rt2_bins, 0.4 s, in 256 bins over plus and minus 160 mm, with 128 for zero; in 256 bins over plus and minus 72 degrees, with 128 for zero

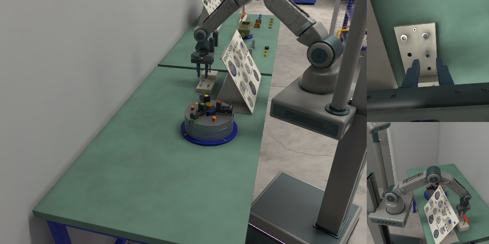R 631 86 913, 0 -1 -100, 92 40 0, 29. Base. Camera -357 1366 1679, 56 -62 -55, -76 -65 -4

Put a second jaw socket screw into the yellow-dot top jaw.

0 128 129 116 129 128 127 187 128 128 128
